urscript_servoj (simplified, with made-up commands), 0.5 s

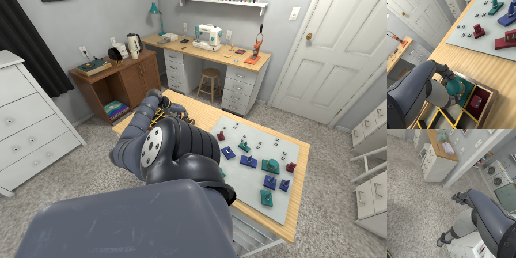R joints 103 39 -74 116 -107 98 -106, 496 -113 1293, 0 0 -100, 100 0 0, 96, tips 15 -12 123, 21 106 124, 4 106 125, -13 107 122, -28 104 102. L joints -40 31 77 78 77 -73 -53, 109 717 937, 2 -3 -100, -95 -31 -1, 35, tips 14 -21 125, 24 -70 125, 7 -71 125, -10 -43 56, -22 -41 51. Torso joints 828. Base. Head 79 46. Camera 65 80 1540, 13 68 -72, 98 -19 0
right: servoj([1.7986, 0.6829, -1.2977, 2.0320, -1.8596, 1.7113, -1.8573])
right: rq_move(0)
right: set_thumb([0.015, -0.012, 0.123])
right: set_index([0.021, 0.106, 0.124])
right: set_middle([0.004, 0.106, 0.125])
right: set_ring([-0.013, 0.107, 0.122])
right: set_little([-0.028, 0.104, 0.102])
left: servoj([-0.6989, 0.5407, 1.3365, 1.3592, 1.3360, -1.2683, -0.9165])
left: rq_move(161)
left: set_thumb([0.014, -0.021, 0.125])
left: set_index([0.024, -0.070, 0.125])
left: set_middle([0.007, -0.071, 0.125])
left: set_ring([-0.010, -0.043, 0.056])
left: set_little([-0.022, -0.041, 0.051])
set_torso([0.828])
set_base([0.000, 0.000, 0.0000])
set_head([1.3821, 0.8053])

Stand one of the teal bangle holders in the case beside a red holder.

left: servoj([-0.6921, 0.5378, 1.3290, 1.3498, 1.3322, -1.2600, -0.9258])
left: rq_move(201)
left: set_thumb([0.015, -0.033, 0.123])
left: set_index([0.023, -0.064, 0.125])
left: set_middle([0.006, -0.067, 0.124])
left: set_ring([-0.010, -0.042, 0.056])
left: set_little([-0.021, -0.041, 0.051])
set_base([0.000, 0.000, -0.0001])
set_head([1.3809, 0.8059])
